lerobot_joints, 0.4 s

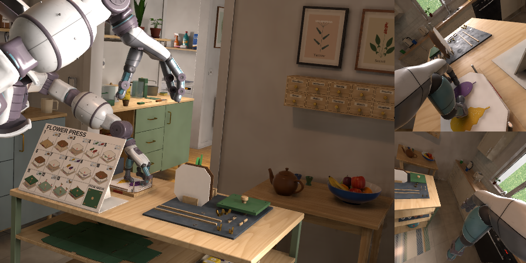R joints 96 105 -40 124 -79 88 -157, 393 -514 532, 1 -1 -100, 100 0 1, 119, tips 21 -14 152, 30 130 154, 6 130 155. L joints 98 75 -109 112 85 -30 -12, 582 327 29, 0 0 -100, -68 74 0, 19, tips 25 -30 133, 26 -85 135, 9 -55 81. Torso joints 531. Base. Camera 69 -1783 687, 34 92 -18, 94 -33 8
{"right_j1.pos": 95.9, "right_j2.pos": 105.2, "right_j3.pos": -39.6, "right_j4.pos": 124.1, "right_j5.pos": -78.7, "right_j6.pos": 87.8, "right_j7.pos": -156.5, "right_grip.pos": 100, "right_thumb_x.pos": 21.3, "right_thumb_y.pos": -13.6, "right_thumb_z.pos": 151.9, "right_index_x.pos": 29.9, "right_index_y.pos": 129.6, "right_index_z.pos": 153.6, "right_middle_x.pos": 5.8, "right_middle_y.pos": 130.3, "right_middle_z.pos": 154.5, "left_j1.pos": 97.6, "left_j2.pos": 74.5, "left_j3.pos": -108.8, "left_j4.pos": 112.5, "left_j5.pos": 85.1, "left_j6.pos": -30.3, "left_j7.pos": -12.1, "left_grip.pos": 16, "left_thumb_x.pos": 24.7, "left_thumb_y.pos": -30.4, "left_thumb_z.pos": 133.2, "left_index_x.pos": 25.5, "left_index_y.pos": -85.4, "left_index_z.pos": 135.3, "left_middle_x.pos": 8.9, "left_middle_y.pos": -55.1, "left_middle_z.pos": 81.0, "t1.pos": 531.3, "forward.pos": 0.0, "left.pos": 0.0, "turn_left.pos": 0.0}

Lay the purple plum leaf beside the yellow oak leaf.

{"right_j1.pos": 95.9, "right_j2.pos": 105.2, "right_j3.pos": -39.6, "right_j4.pos": 124.1, "right_j5.pos": -78.7, "right_j6.pos": 87.8, "right_j7.pos": -156.6, "right_grip.pos": 100, "right_thumb_x.pos": 21.2, "right_thumb_y.pos": -13.5, "right_thumb_z.pos": 151.9, "right_index_x.pos": 30.0, "right_index_y.pos": 129.5, "right_index_z.pos": 153.6, "right_middle_x.pos": 5.7, "right_middle_y.pos": 130.2, "right_middle_z.pos": 154.5, "left_j1.pos": 97.6, "left_j2.pos": 74.5, "left_j3.pos": -108.8, "left_j4.pos": 112.5, "left_j5.pos": 85.1, "left_j6.pos": -30.3, "left_j7.pos": -12.0, "left_grip.pos": 19, "left_thumb_x.pos": 24.7, "left_thumb_y.pos": -28.3, "left_thumb_z.pos": 133.3, "left_index_x.pos": 25.7, "left_index_y.pos": -87.9, "left_index_z.pos": 135.4, "left_middle_x.pos": 8.9, "left_middle_y.pos": -54.1, "left_middle_z.pos": 82.0, "t1.pos": 531.3, "forward.pos": -0.1, "left.pos": 0.1, "turn_left.pos": 0.0}
